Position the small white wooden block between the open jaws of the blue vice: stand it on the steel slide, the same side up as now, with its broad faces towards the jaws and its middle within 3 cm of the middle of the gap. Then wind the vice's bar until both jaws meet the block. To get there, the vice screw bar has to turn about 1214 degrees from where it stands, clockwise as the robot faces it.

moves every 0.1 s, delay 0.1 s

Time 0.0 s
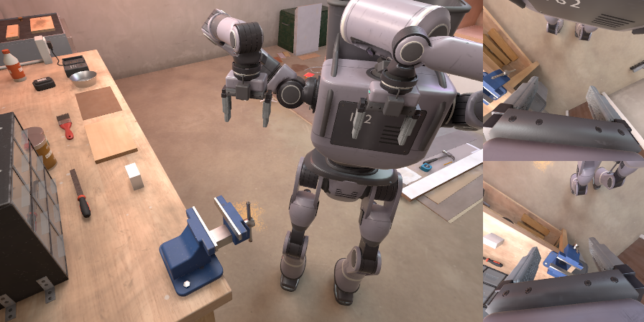C540 R500606421500600501596500474094e479566488 L578603395500600499597500474094e646561377

hold
R492504502500502500500
R478510504500505500500
R466515506500507500500
R460518507500509500500e487529509
R457520507500510500500e489529510
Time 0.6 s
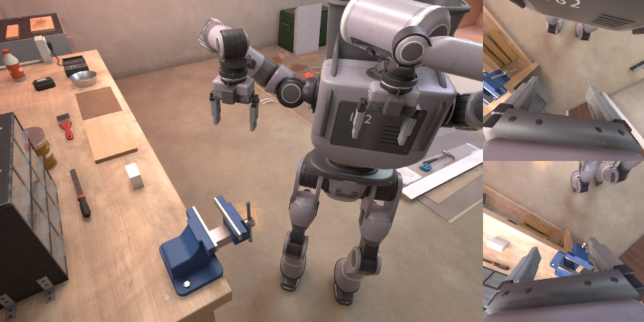C540 R490611423501600500594500466094e476573490 L578603395500600499597500474094e646561377

R455521508501510501500e497517512
R453521509501510501500e504505513
R452520509501510501500e505501512
R452520509500511501500
R452520509500511501500
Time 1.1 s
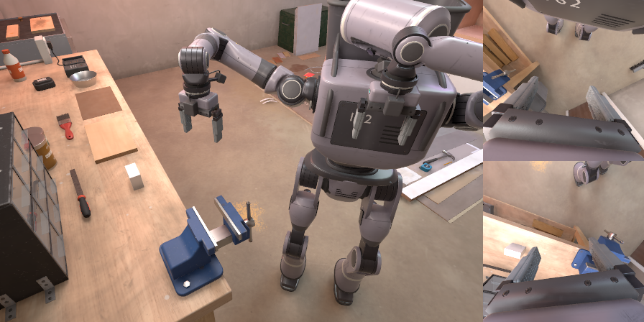C540 R466621427501600501586500449094e474581496 L578603395500600499597500474094e646561377

R452521509500511501500
R453521509500510500500
R452521509500510500500
R452521508500511501500
R453521509501511501500
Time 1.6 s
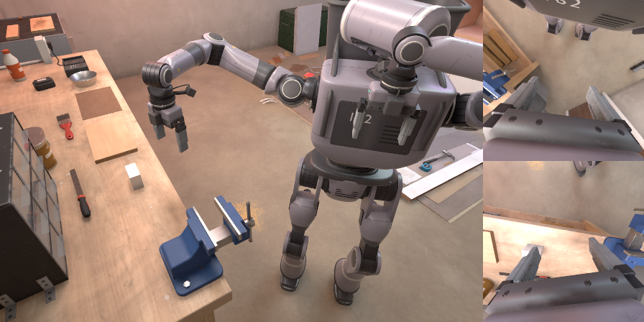C540 R441632432501600500575499434094e472584496 L578603395500600499597500474094e646561377

R453521509501511501500
R453523509500511501500
R454525508500511501500
R457528507500510501500
R461530507500510501500
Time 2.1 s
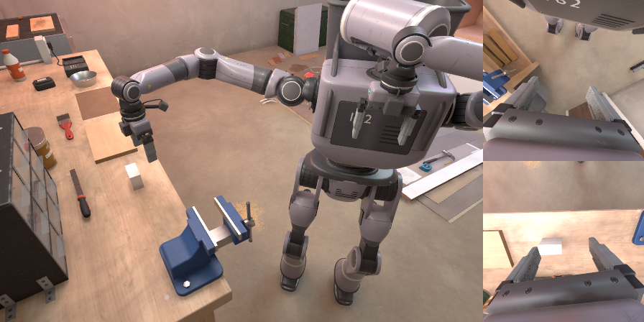C540 R417644436501600500561500420094e467593488 L578603395500600499597500474094e646561377

R468531506500510501500
R476531504500509500500
R485523502500506500500
R493511500
hold
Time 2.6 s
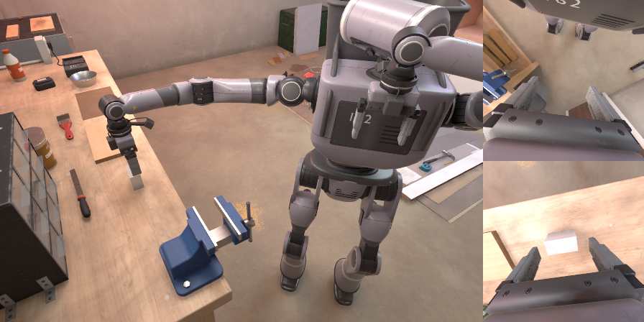C540 R404658438501600500549499413094e463612478 L578603395500600499597500474094e646561377

hold
hold
hold
R500499499e500495502
Re500493502
R500499499500500501500
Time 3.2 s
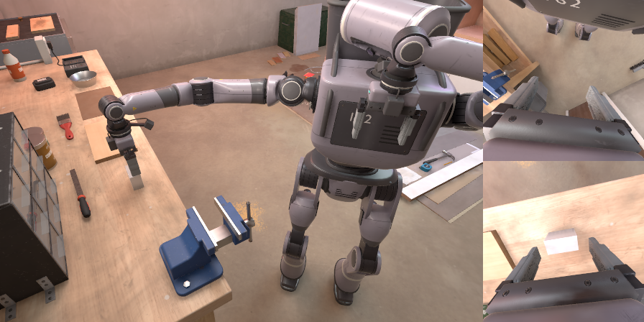C540 R404658438500600500549500413094e463612477 L578603395500600499597500474094e646561377

R500499499
R500499499e499497500
R500499499500499500500e499497499
R500499499e499498500
R500499499e499499500
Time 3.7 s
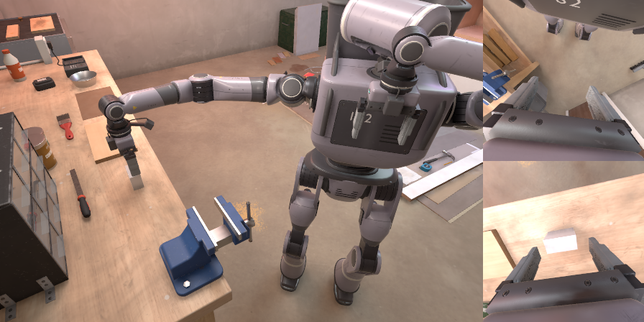C540 R404658438500600500549500413094e463610478 L578603395500600499597500474094e646561376

Re499498500
R499498499
R499500500e499500499
R497510500e499501499
R495519501500500501500e499502498
